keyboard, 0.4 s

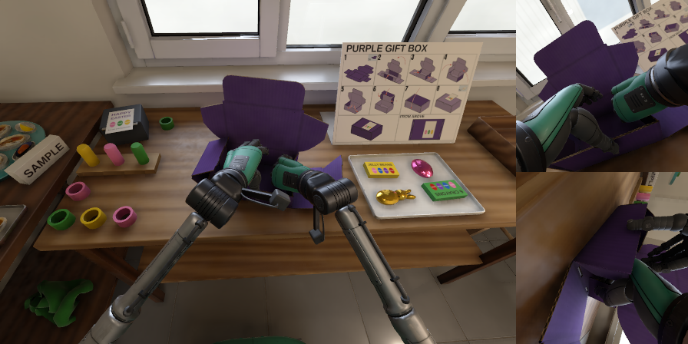R 95 469 405, 27 57 78, -96 10 26, 0, tips 17 42 123, 22 55 124, 5 51 126, -12 48 121, -28 51 109. L 11 413 360, 27 87 41, -13 46 -88, 96, tips 14 11 123, 21 -101 125, 4 -100 125, -12 -101 121, -28 -100 104. Base. Head -3 40. Camera 501, 1 75 66, 100 -1 0

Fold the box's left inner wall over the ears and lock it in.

R> d2 s4 i5 e2 l1 ring 0 -1 -1 L> d1 w2 x15 thumb 1 -5 1
